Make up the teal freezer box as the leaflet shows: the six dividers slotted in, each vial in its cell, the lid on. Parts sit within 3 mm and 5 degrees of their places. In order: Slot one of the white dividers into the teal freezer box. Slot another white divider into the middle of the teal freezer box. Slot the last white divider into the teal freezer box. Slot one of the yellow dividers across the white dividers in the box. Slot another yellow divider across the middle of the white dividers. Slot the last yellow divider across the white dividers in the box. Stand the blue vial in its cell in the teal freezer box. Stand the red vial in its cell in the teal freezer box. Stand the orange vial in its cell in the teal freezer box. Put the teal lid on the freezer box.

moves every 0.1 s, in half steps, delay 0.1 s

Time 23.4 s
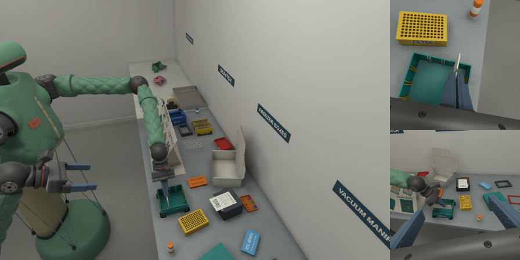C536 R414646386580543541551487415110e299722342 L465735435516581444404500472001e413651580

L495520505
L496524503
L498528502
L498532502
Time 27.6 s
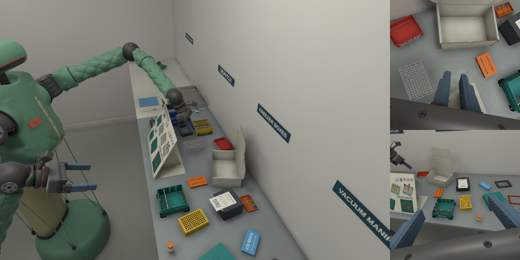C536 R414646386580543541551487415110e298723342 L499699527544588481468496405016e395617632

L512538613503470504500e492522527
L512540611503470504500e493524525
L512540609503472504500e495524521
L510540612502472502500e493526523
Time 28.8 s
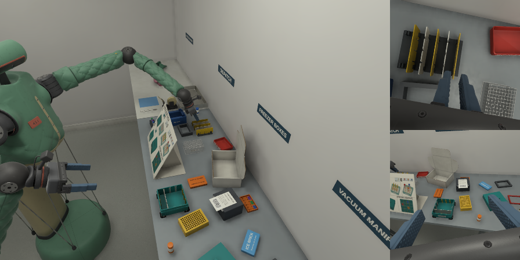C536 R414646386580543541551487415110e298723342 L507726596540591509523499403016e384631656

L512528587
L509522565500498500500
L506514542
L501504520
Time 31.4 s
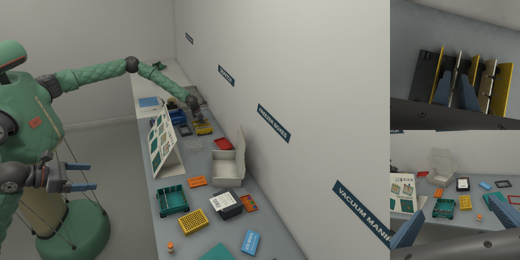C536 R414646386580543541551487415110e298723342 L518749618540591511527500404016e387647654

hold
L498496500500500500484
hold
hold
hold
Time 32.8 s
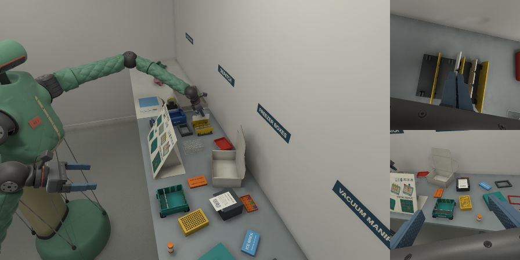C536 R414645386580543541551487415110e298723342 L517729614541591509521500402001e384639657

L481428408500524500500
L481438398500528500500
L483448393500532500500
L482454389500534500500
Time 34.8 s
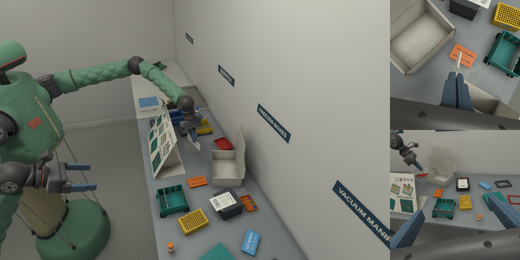C536 R414646386580543541551487415110e298723342 L501701496521591465414500449001e406633613

L466510390500528498500
L460518391500526498500
L458520393498522498500
L455526397498516500500
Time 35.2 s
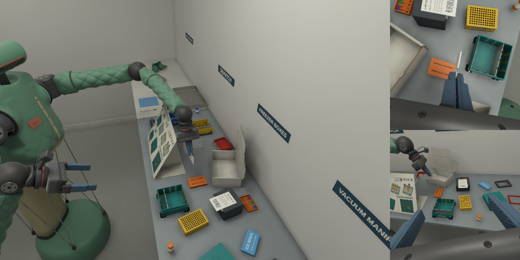C536 R414646386580543541551487415110e298723342 L494704473514591462406501467001e410636598

L449534400500510500500
L444540407e510524414
L441548415e505524424
L439558424e504532431
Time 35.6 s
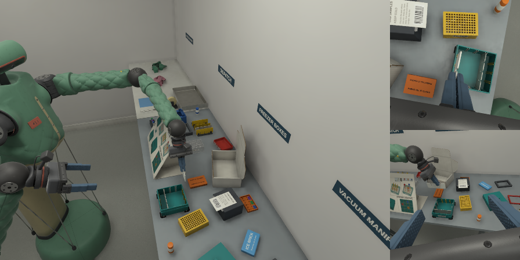C536 R414646386580543541551487415110e298722342 L484712453511591461404501473001e412640583

L440568434e505542433
L451574450
L463574469
L478562487
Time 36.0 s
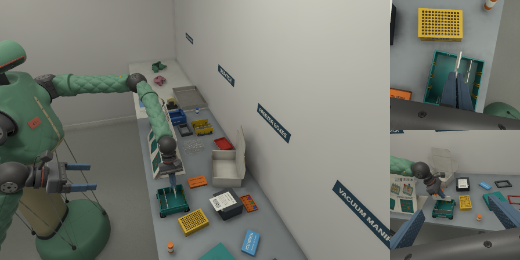C536 R414646386580543541551487415110e298722342 L473727440512591461404501473001e413644573

L490542497
L496516501
hold
hold
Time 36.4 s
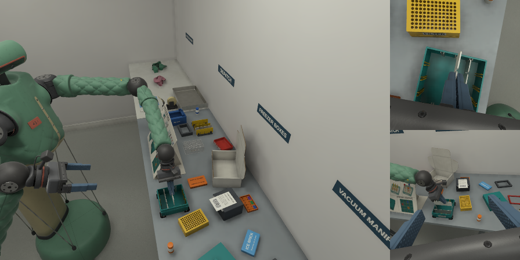C536 R414646386580543541551487415110e298722342 L472735438512591461404501473001e413650571

hold
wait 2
L499496504
L499496506
hold
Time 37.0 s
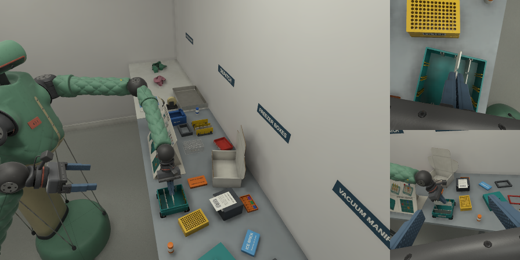C536 R414646386580543541551487415110e298722342 L472735438512591461404501473001e413650571

hold
hold
L498504500
L500512500498502502500
L500518500
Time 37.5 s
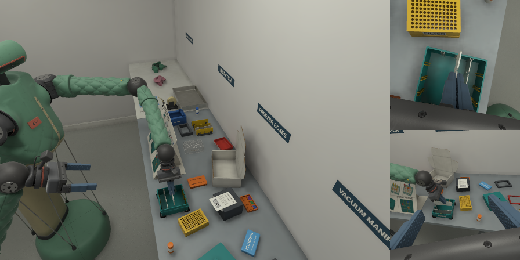C536 R414646386580543541551487415110e298722342 L472736438511591461404500473001e413650571

L500518502
L496522503
L496528503
L496530503
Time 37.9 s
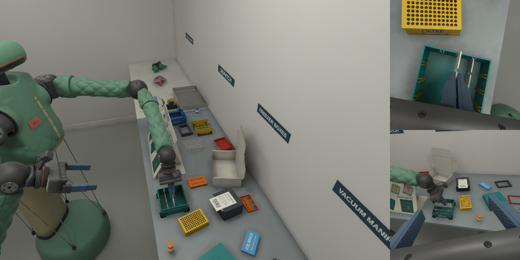C536 R414646386580543541551487415110e298722342 L472741438510591460404499474001e413654571

L498532502
L498528502
L498524502
hold
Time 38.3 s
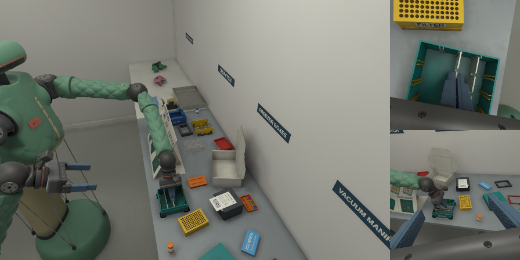C536 R414646386580543541551487415110e298722342 L472748438510591460404499474001e413658570

L499500504
hold
hold
L498496502500498498515
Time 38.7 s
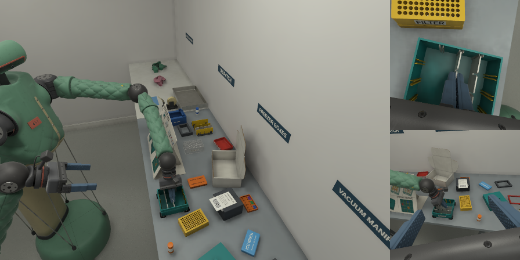C536 R414646386580543541551487415110e298722342 L472749438510591460404499474001e413659570

hold
L498496502500500500500
hold
hold
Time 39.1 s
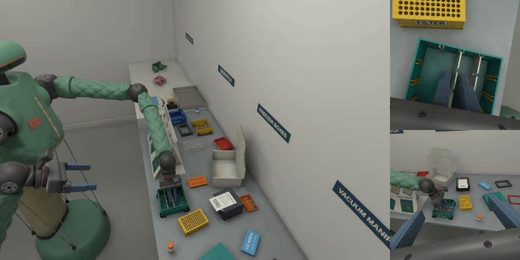C536 R414646386580543541551487415110e298722342 L472749438511591460404500473016e413659569

hold
hold
L496496501
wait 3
L496480503
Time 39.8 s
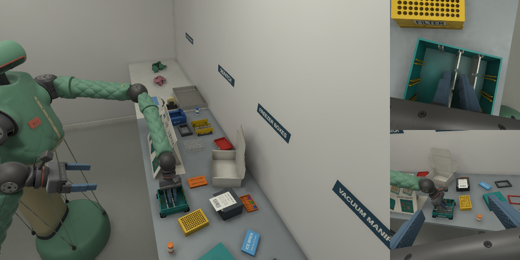C536 R414646386580543541551487415110e298722342 L472749438511591460404500473016e413659569

L499460504
L507432509500496500500e501470492
L515416518500490500500
L531404532502484502500
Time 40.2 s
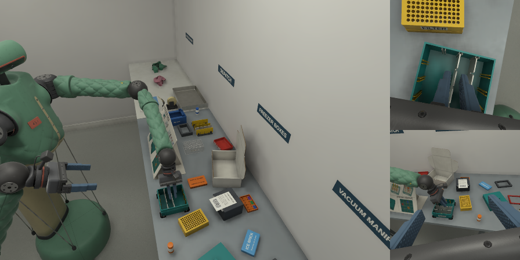C536 R414646386580543541551487415110e298722342 L473740439511591460404499471016e413655571

L543414548503482504500
L559418562500478502500
L561430572500478502500
L560442578503476504500
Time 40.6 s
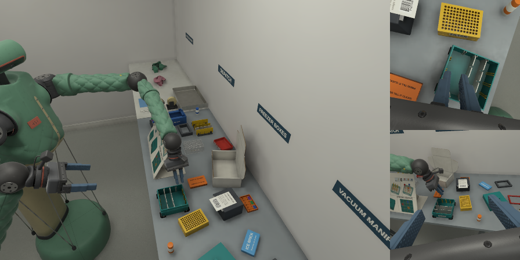C536 R414646386580543541551487415110e298722342 L483723449515592463409498458016e413643577

L561448586503474504500
L555458591503472504500
L555466599502470502500
L549474606502468502500e496490531
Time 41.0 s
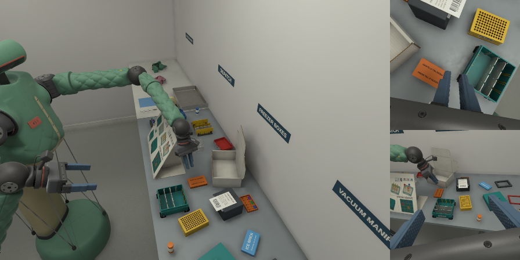C536 R414646386580543541551487415110e298722342 L496714467519593468419497442016e412638585

L543482607503470504500e496494529
L540490611503468504500e495498533
L534496612503468504500e495498533
L527504615503466504500
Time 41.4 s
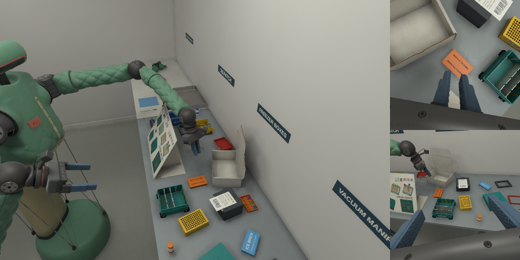C536 R414646386580543541551487415110e298722342 L505711489524594474434496425016e410633596

L520508614503466504500
L516512615503466504500
L513516619503466504500
L508518614503466504500
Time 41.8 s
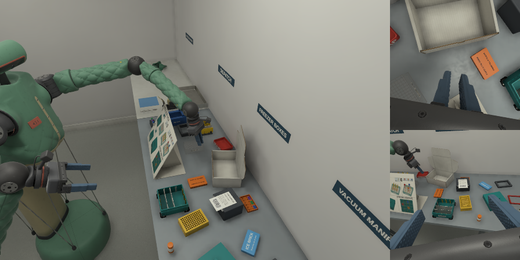C536 R414646386580543541551487415110e298723342 L510714513526595482455496411016e407631609

L505522619503466506500e491510536
L502524615503468506500e490508532
L502524617503468504500
L500522615503468504500
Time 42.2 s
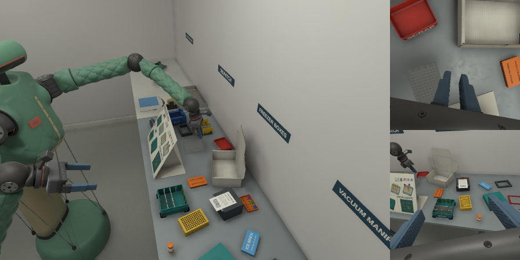C536 R414646386580543541551487415110e298723342 L511719537527596490477496403016e403630620

L500522615503470504500
L500522613503472504500
L502524615503472504500e491514523
L502522617503472504500e491516523
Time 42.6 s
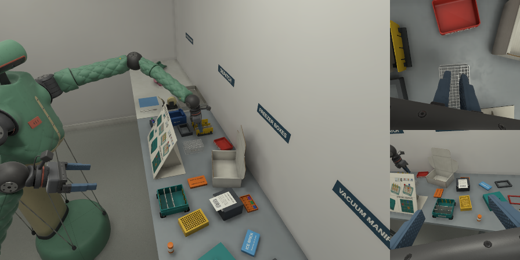C536 R414646386580543541551487415110e298723342 L512724560525597497499497400016e399632631

L504518613502474502500
L506520616502476502500
L510520614502480502500
L513518603502482502500
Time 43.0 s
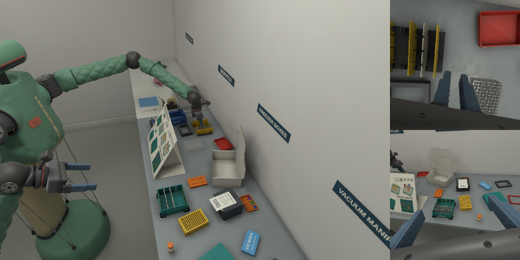C536 R414646386580543541551487415110e298723342 L514729584524597503517499401016e395633640

L513516593502484502500
L511512565500490502500
L506506544500494500500e510516486
L501502522e512514484
